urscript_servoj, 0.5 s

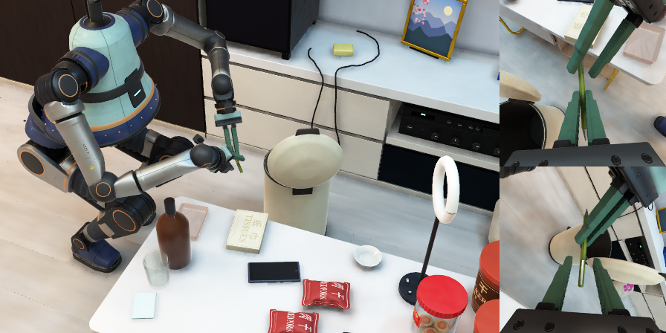R joints 31 18 -41 92 -114 68 -103, 454 32 526, 11 74 -67, 59 50 64, 36. L joints 36 43 -60 117 45 -60 -166, 429 75 517, 38 -45 -81, -76 -65 0, 9. Torso joints 35. Camera 1120 -1350 1857, -31 69 -66, 92 40 -1
servoj([0.5400, 0.3098, -0.7083, 1.5979, -1.9966, 1.1821, -1.8057]) # right
rq_move(142) # right
servoj([0.6368, 0.7530, -1.0551, 2.0398, 0.7776, -1.0536, -2.9029]) # left
rq_move(228) # left
set_torso([0.035])

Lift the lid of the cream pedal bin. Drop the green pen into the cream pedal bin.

servoj([0.5312, 0.3792, -0.6470, 1.6866, -1.9487, 1.2476, -1.7906]) # right
rq_move(104) # right
servoj([0.6331, 0.9259, -1.0908, 2.1541, 0.8155, -0.9883, -2.8542]) # left
rq_move(254) # left
